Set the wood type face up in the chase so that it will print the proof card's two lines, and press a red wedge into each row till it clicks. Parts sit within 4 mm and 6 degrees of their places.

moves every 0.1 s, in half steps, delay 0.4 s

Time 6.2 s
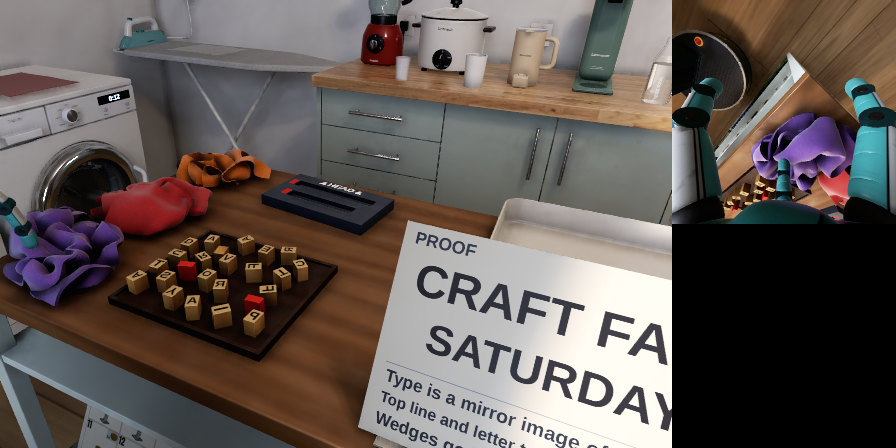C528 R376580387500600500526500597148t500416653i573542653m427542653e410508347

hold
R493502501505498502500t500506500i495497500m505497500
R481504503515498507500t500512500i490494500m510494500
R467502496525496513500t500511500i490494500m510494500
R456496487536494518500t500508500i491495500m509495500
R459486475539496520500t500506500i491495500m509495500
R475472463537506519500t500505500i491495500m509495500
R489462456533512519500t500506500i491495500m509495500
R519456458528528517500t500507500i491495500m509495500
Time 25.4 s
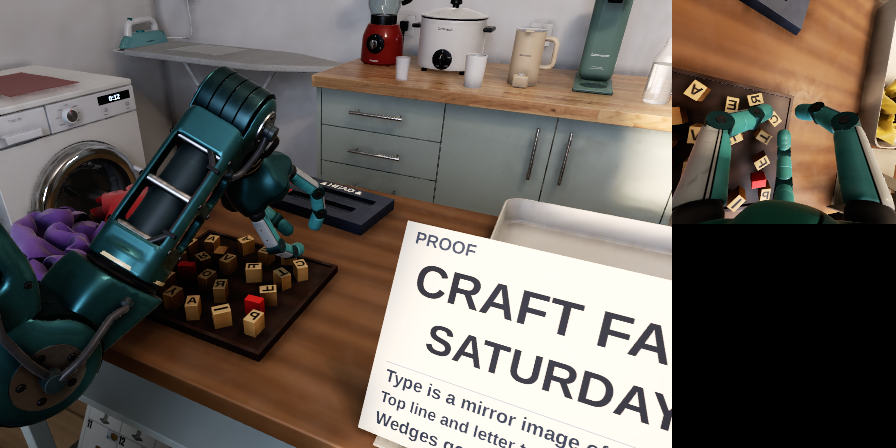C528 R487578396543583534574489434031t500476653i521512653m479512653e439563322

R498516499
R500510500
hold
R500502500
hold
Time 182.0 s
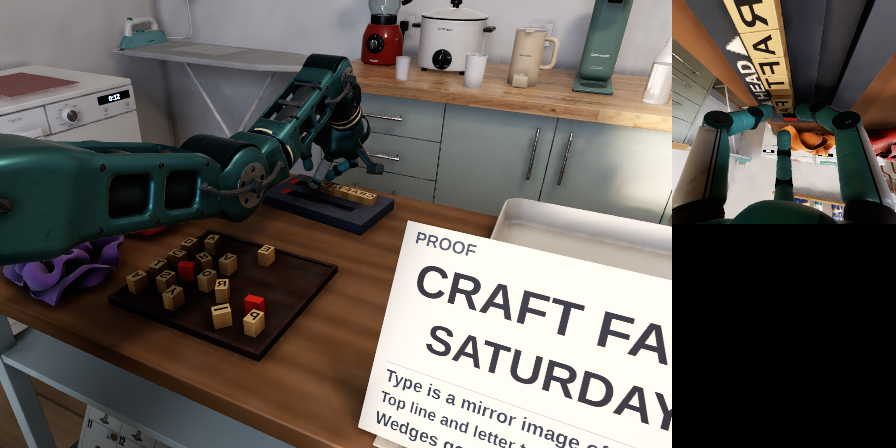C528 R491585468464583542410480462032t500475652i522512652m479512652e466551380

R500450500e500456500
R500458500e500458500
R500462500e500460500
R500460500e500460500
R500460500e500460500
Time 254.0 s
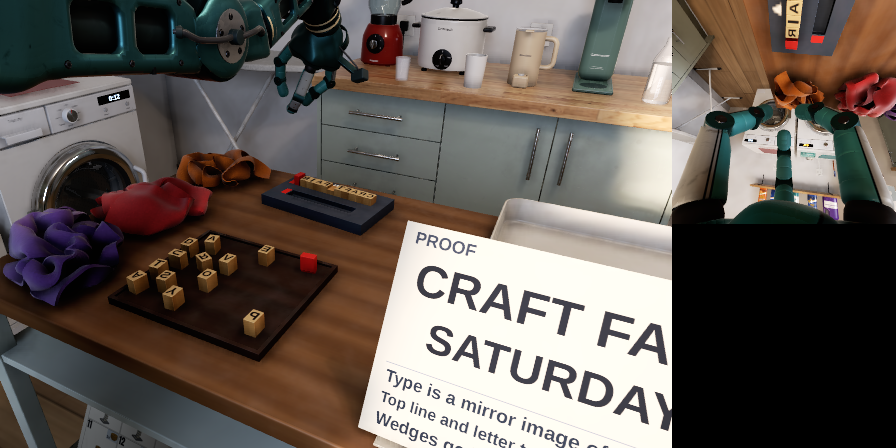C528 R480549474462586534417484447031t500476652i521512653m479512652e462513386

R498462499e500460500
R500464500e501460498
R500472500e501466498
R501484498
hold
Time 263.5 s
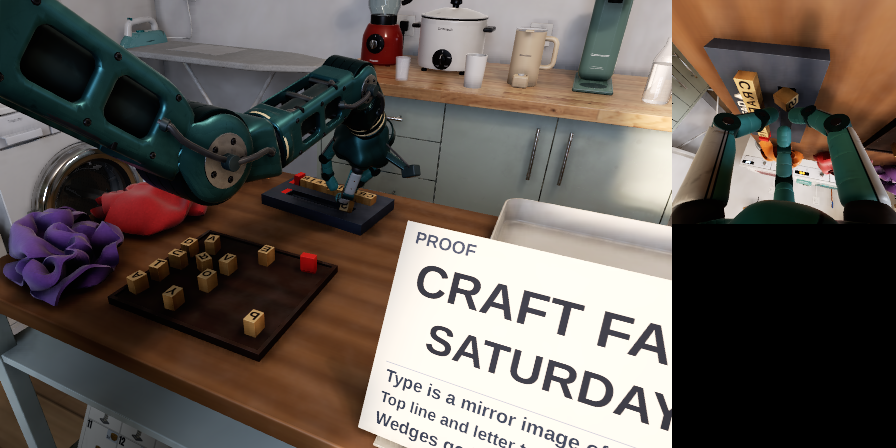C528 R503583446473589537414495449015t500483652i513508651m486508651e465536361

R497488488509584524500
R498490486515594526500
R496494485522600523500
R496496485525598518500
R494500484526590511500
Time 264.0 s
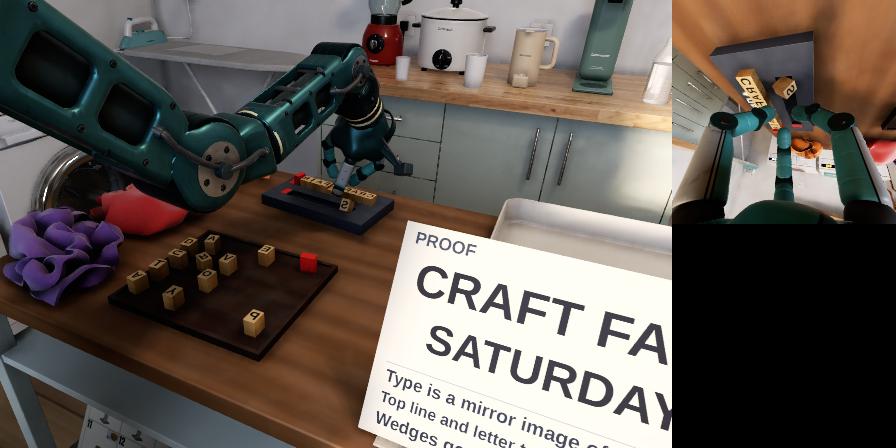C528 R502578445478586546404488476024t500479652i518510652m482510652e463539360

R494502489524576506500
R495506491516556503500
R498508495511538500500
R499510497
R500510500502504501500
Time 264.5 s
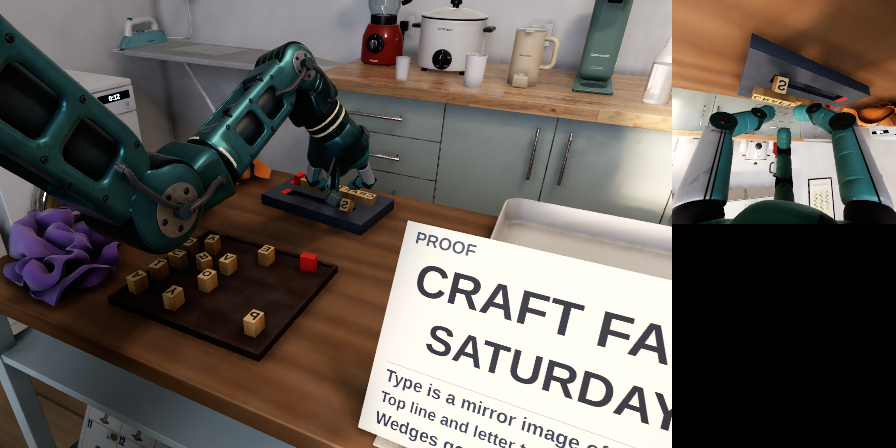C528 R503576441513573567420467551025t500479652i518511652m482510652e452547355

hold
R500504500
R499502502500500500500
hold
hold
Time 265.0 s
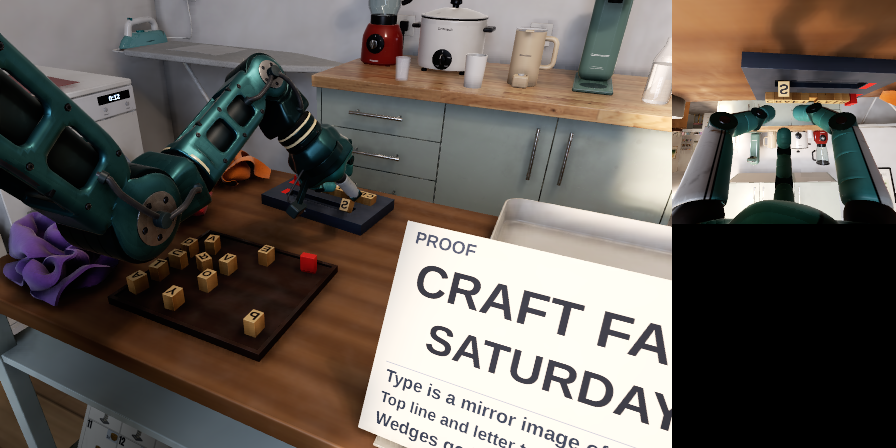C528 R502577440533567567439461569025t500479652i518511652m482510652e448549355

hold
R505504509498500499500
R508510517499500497500
R510512522499500497500
R511514520499500497500
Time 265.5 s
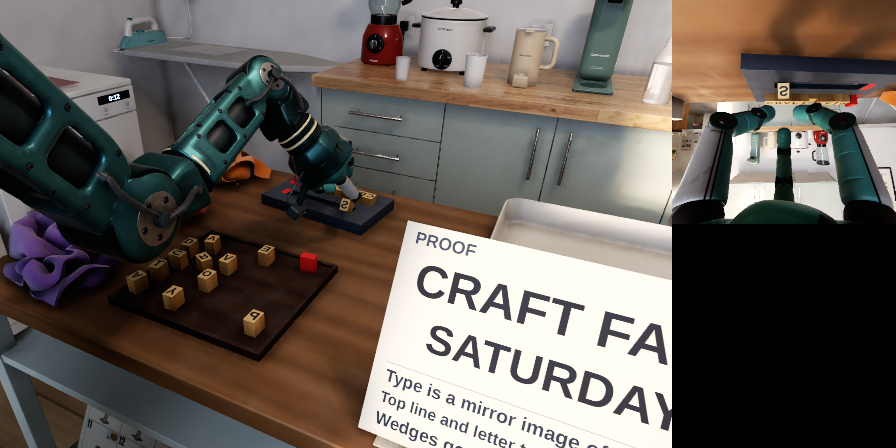C528 R502578440533567567439461569025t500479652i518511652m482510652e448549355

R507516514
R503524508
R501524503
R500522500
R500516500498500499500
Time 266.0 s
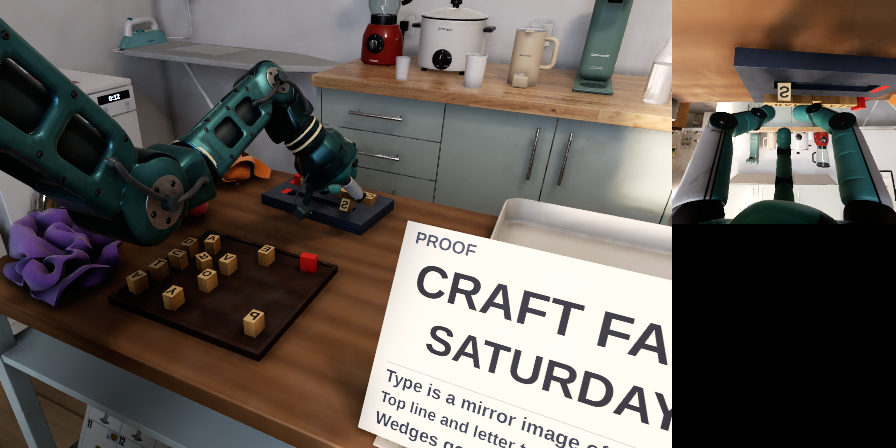C528 R505581444534567566438463569025t500479652i518511652m482510652e449547358

R500510500
hold
hold
hold
Rt500505500i496498500m503498500
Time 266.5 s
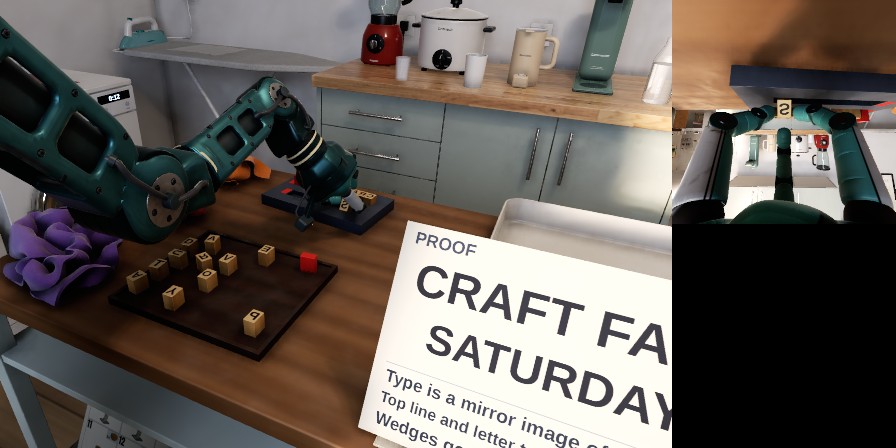C528 R505586445534567566438463569025t500479652i518511652m482510652e449546358

hold
R500502500t500505500i496498500m504498500
Rt500501500i499499500m501500500
Rt500504498i495497497m504498498
Ri494497496m504498497
R500498500t500506498i493496497m505497498
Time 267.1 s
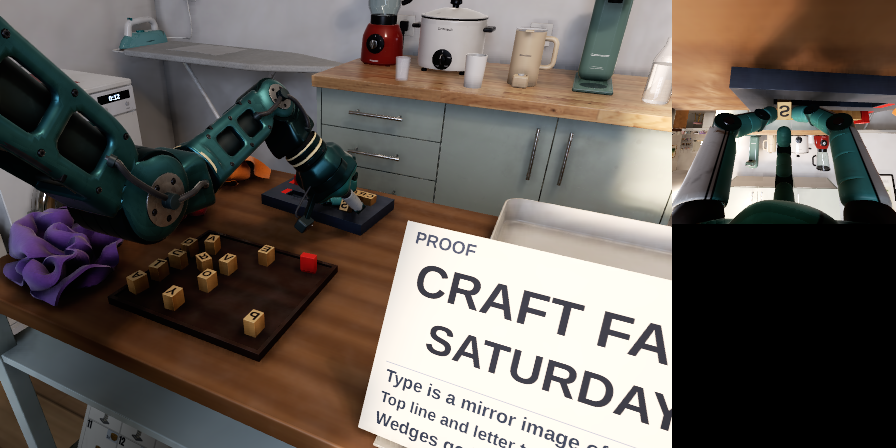C528 R505586445534567566438463570019t500483653i516509653m485509652e449546358

R500492500
R500478500i494497498
R500460500
R507450485491496505500
R514452458474492515500
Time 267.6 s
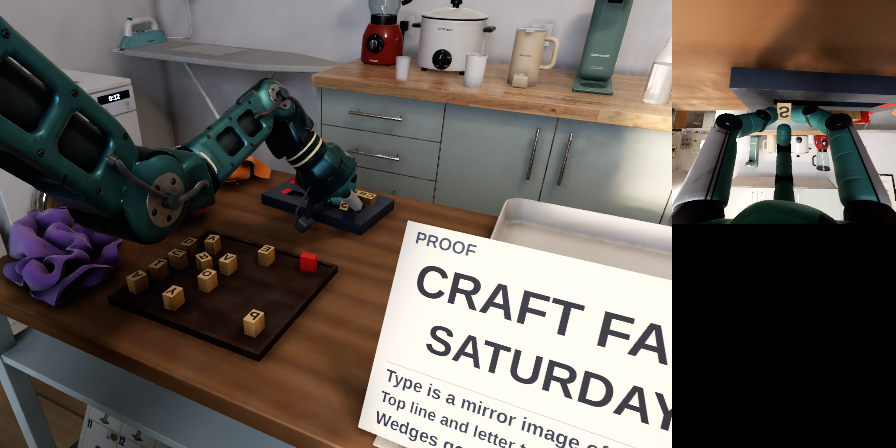C528 R505586445534567566438463570013t500484652i515508652m489506650e449546358

R524462427454486525500
R528478403435480532500
R532494389424478532500
R532506385420478528500
R526520398427480520500
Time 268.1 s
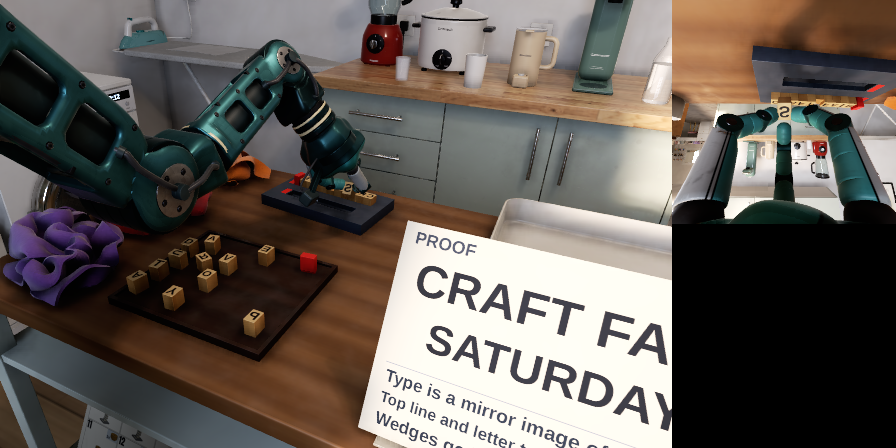C528 R506577441530574561438466571012t500485653i515509652m491505650e452544360

R519534419441482513500
R511548446459488508500
R506556476
R501556494
R500548500
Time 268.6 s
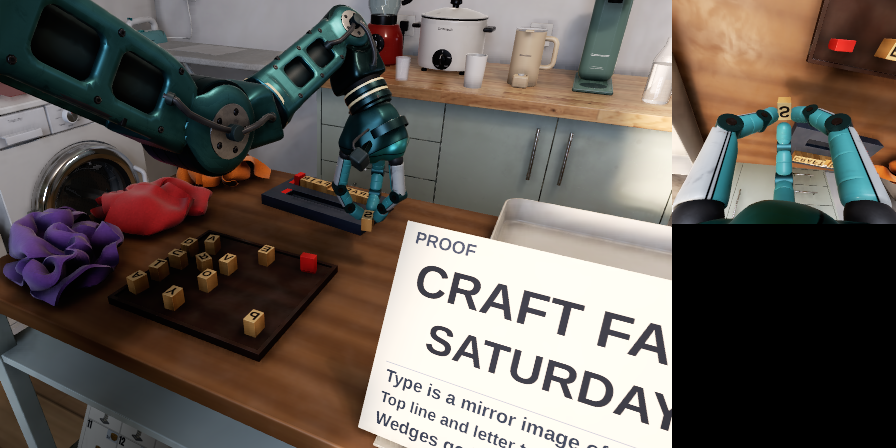C528 R513577410500600502429498570012t500485653i515509652m491505650e465531366

R500534500
R500518500
R500510500
R500506500
R500504500
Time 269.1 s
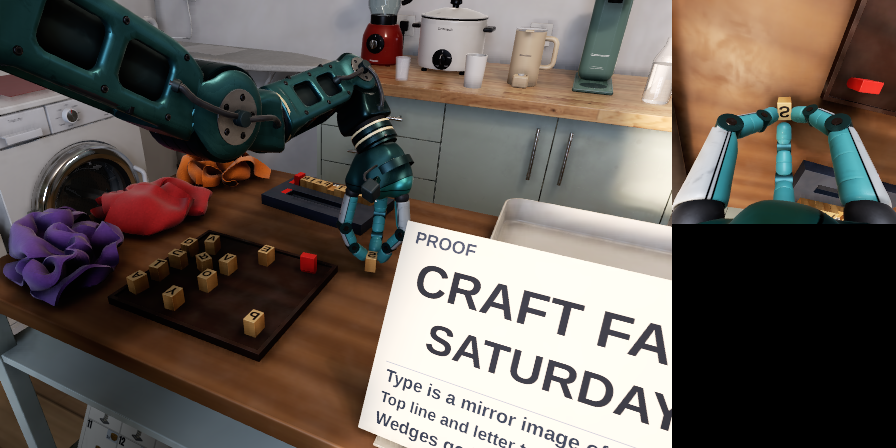C528 R514590405497599489426505567012t500485653i515509652m491505650e467528368

hold
hold
Rt500502499i497498499
Rt500499500i499500500
Ri501500500m499501500
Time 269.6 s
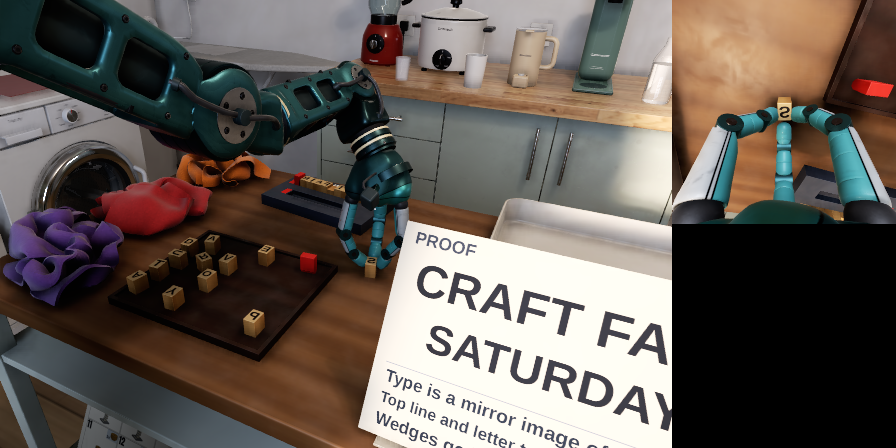C528 R514592405498599490426505567012t500484653i515509652m491505650e467528368

Rt500499500i501501500m498501500
Rt500498500i502501500m497502500
Rt500497500i503501500
Rt500492500i506504500m492505502
Rt500494500i504503500m492505502
Ri502501500m493504502
Rm495503502
R500498500m497502501
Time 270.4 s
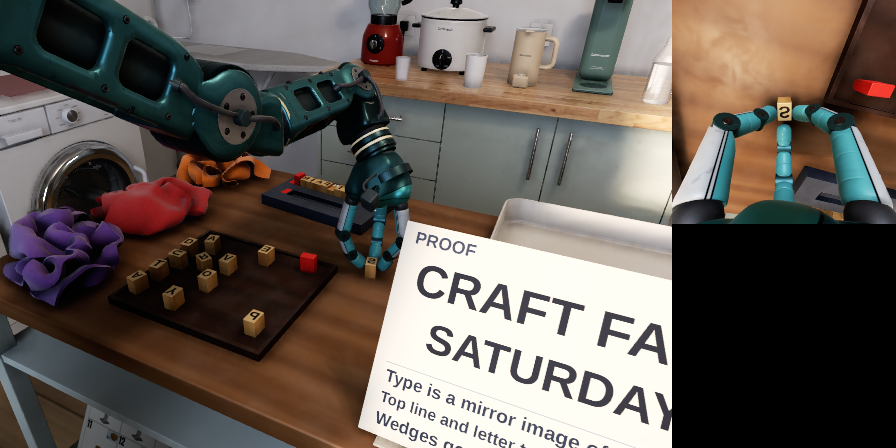C528 R514592405498599490426505567019t500480653i518510653m488507650e467528368

R500496500
R500492500
R500484500
R500472500
R500456500
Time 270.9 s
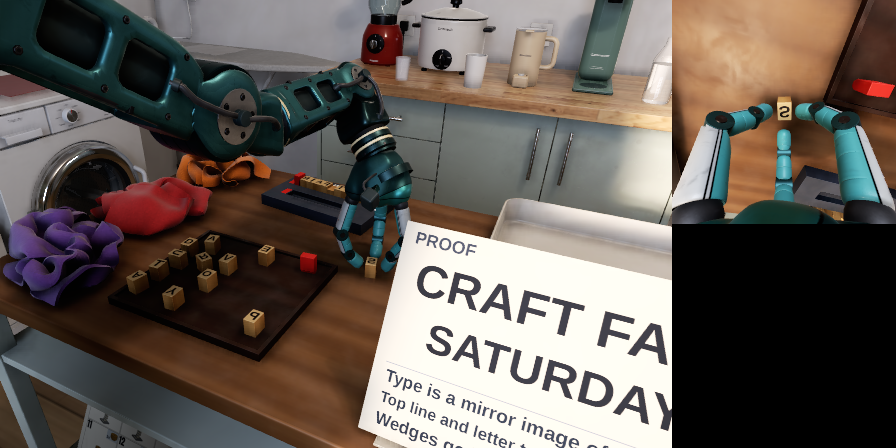C528 R514592405498599490426505567032t500475653i521512653m479512653e467528368

R498452499504488500500
R496460498512464499500
R496474494520438500500
R496482489525416503500
R498490484527404508500
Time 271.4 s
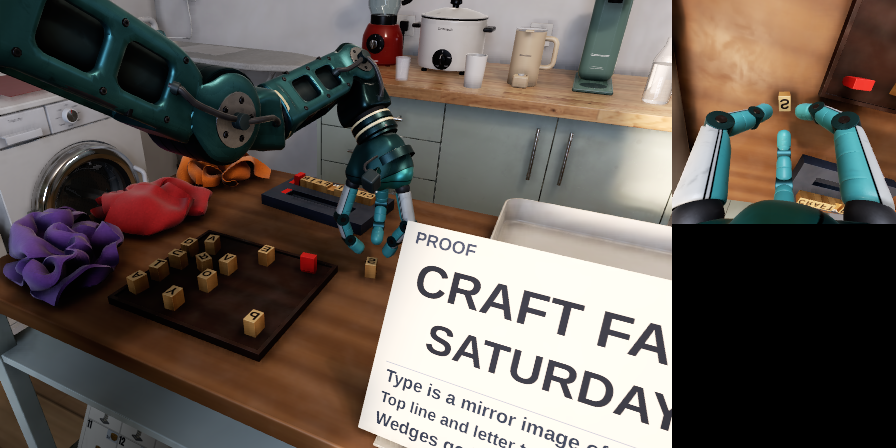C528 R514585405498599490426505567032t500475653i521512653m479512652e467529368

R502496486527400512500
R505498489526404516500
R505500489522414519500
R504502491517430516500
R504506495511448514500
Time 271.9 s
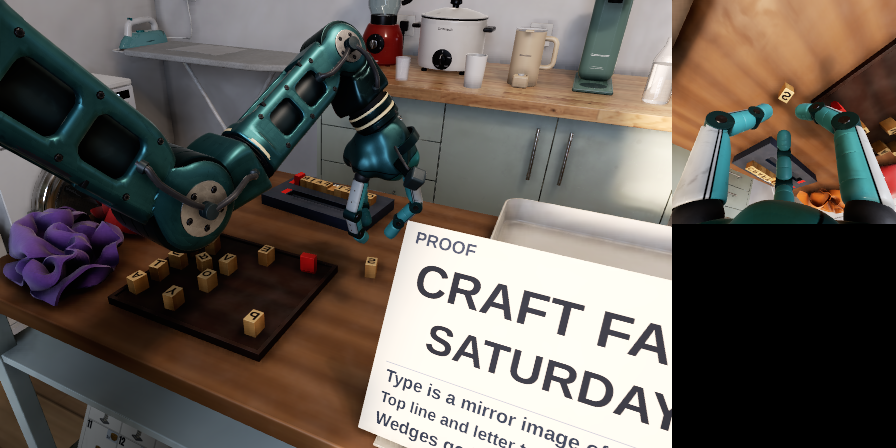C528 R513579404495599508400494506032t500475653i521512653m479512653e462545353

R503508497507466510500
R501508498
R500508500
hold
hold
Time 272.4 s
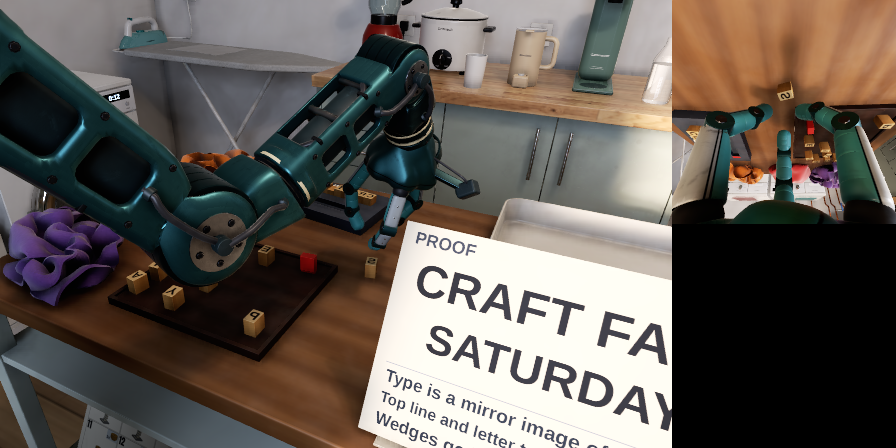C528 R514579402473595513419485444032t500475653i521512653m479512652e468547344

hold
R493518501500498500500
R486532502500496500500
R488538503500496500500
R493532501
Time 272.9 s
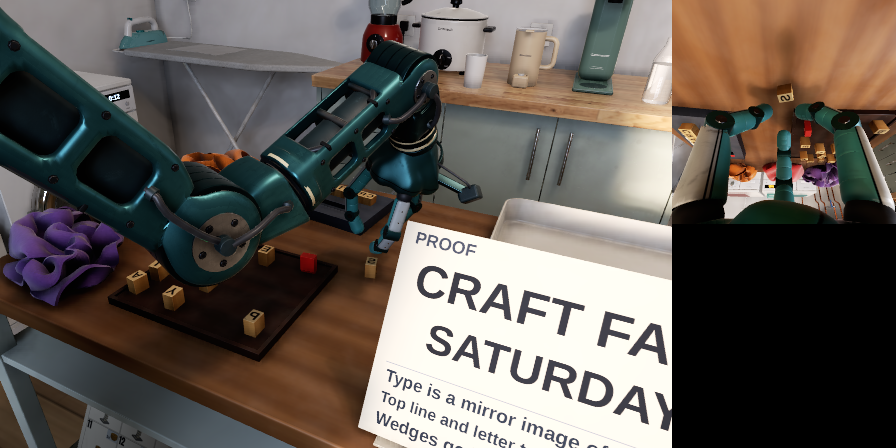C528 R514580402472595513421485441032t500475653i521512653m479512652e469546344

R497528501
R500524500
R500516500
R500510500
R500506500
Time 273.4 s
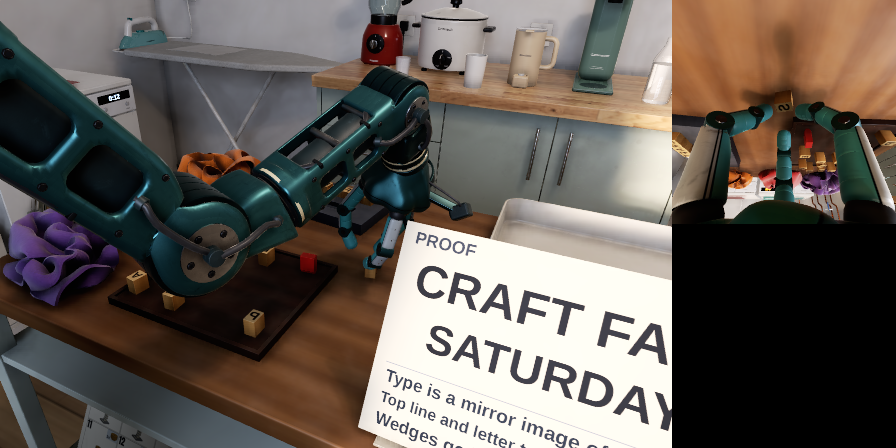C528 R512588402471595512422484439032t500475653i521512653m479512652e467548342

hold
hold
hold
Rt500506500i495497500m504497500
hold
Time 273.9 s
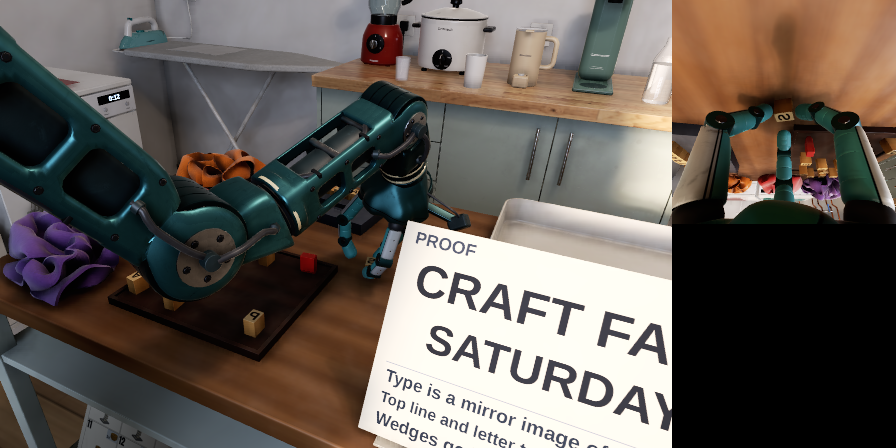C528 R512591402471595512422485439032t500475653i521512653m479512652e466549342

Rt500506500i495497500m504497500
Rt500502499i498499499m502499499
Rt500505497i493496496m505497497
Rt500506497
R500496500t500507497i493496496m504497498
R500490500i493496498
R500480500t500506498
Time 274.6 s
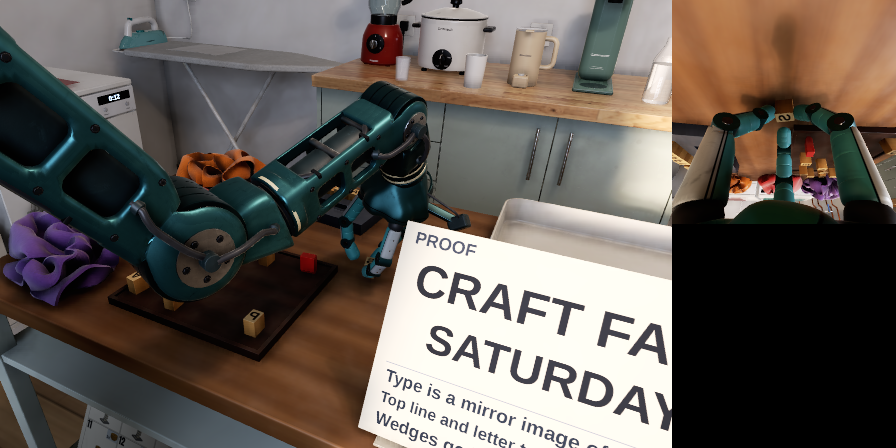C528 R512591402472595512422485439024t500480653i518511653m483510652e466549342

R500466500i493496497
R500450500
R499440502
R494444524503504499500
R487458562507512499500
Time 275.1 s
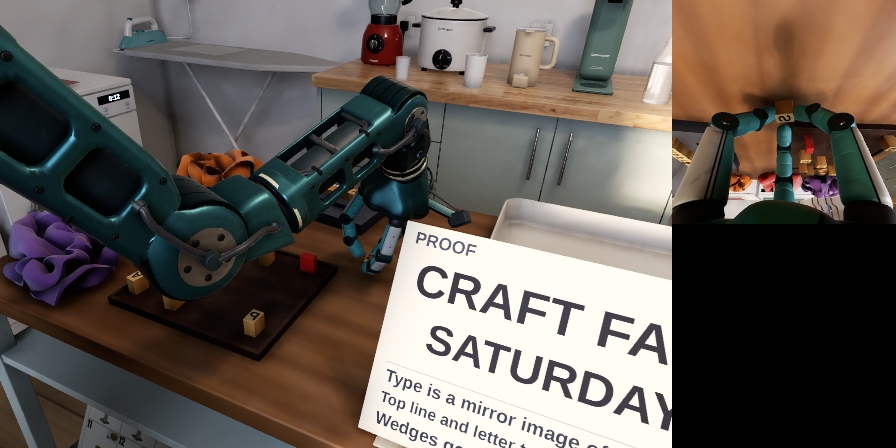C528 R512590402472595512422485439019t500481652i518510653m488507650e466549342

R480476594510520498500
R475488614513522495500
R474496617514522493500
R474504616514524493500
R477512606514522493500
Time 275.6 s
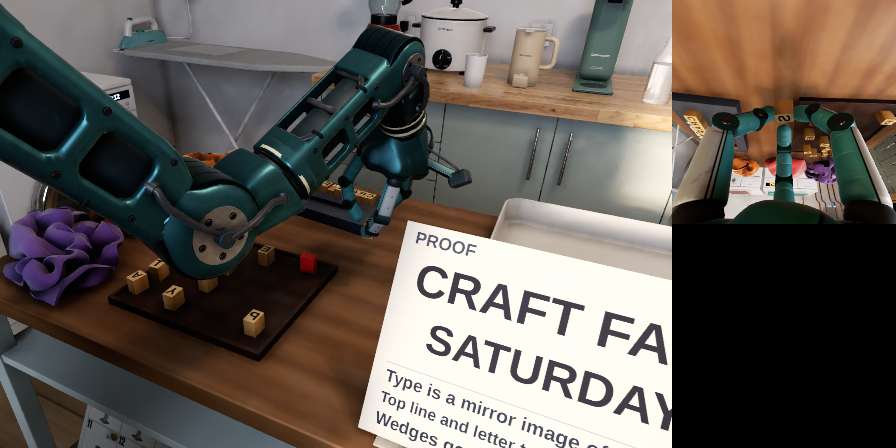C528 R511576408473595516420487442019t500480653i517510652m488507649e468545347

R481524590511518494500
R487534562509512495500
R494540528
R500536504
R501522498501502498500
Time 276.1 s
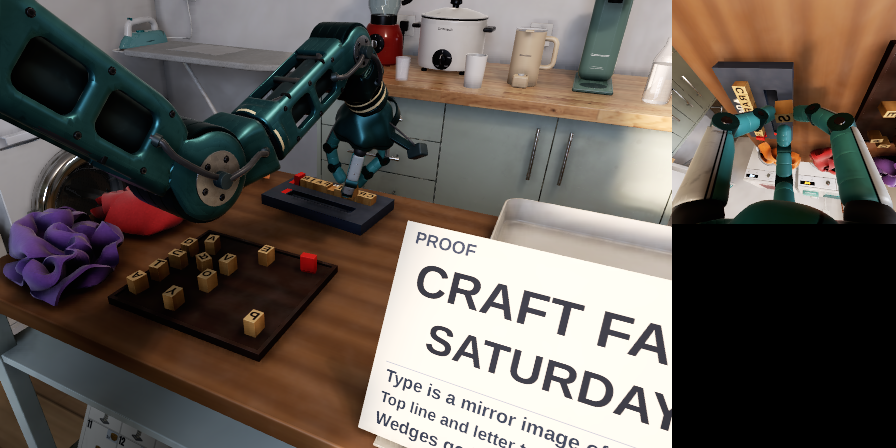C528 R504575438482593531409496458019t500480653i517510652m488507649e463539360

R501512498
hold
R500504500
hold
hold
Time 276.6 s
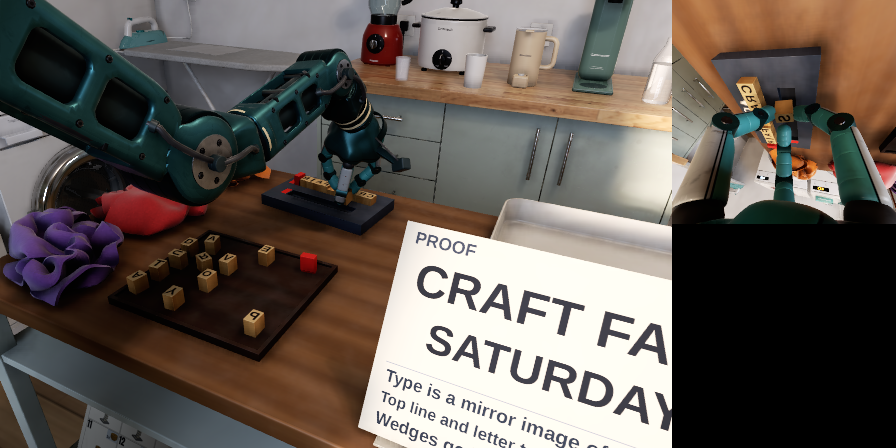C528 R503583446486592535407500463019t500480653i517510652m488507649e461538363

hold
R503506499499500497500
R505514498498498495500
R503514497
R502508496
R498504495
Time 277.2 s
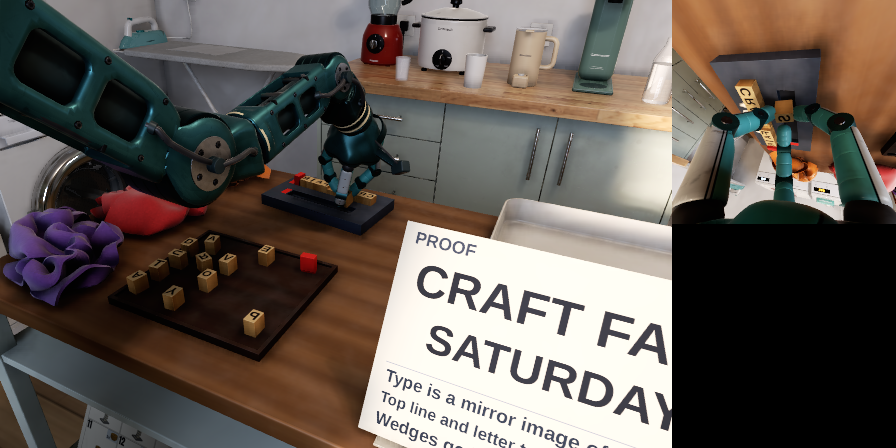C528 R503584446486592536407500463019t500480653i517510652m488507649e461538363

hold
R500502500490500507500
R502504505482500512500
R506508507479500513500
R507508503482500512500
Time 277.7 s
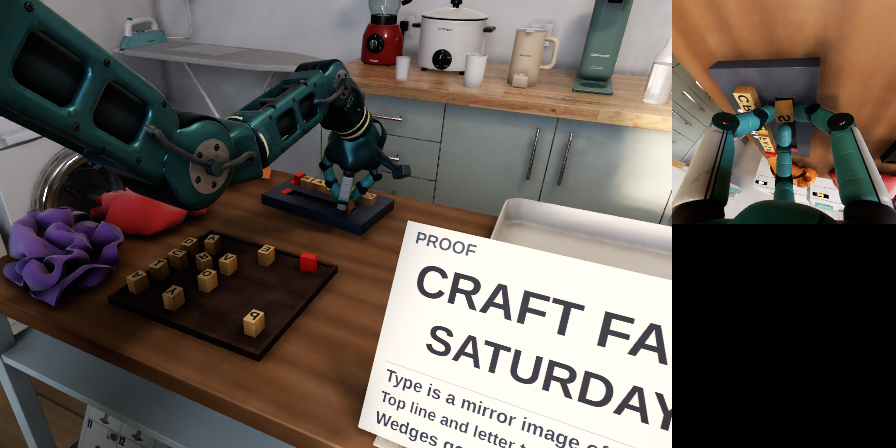C528 R504586445488593535407502463019t500480653i517510652m488507649e460539362

R506506501488502508500
R505504498494502504500
R503502497497500501500
hold
hold
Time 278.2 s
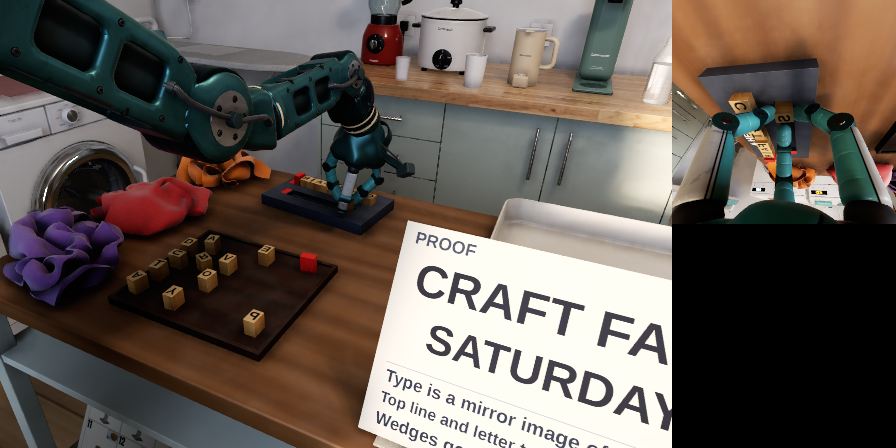C528 R504588446480595522408489463019t500480653i517510652m488507649e465527370

R500502500t500505498i495497498
Rt500501499i498499499
R500500500t500499500i501500500
Rt500498500m499501500
R499500502t500498500i502501500m498501500
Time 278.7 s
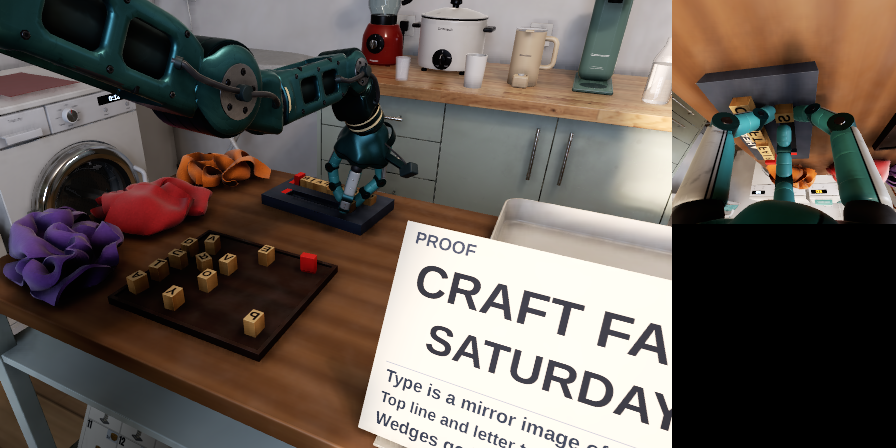C528 R505588445479596520408487464019t500481653i517510652m488507649e467523372

R499498502t500497500i502501500m497502500
R499492502t500496500i503502500m497502500
R499484502m497502501
R496470498501504503500m496502502
R489460495504514506500m495503502
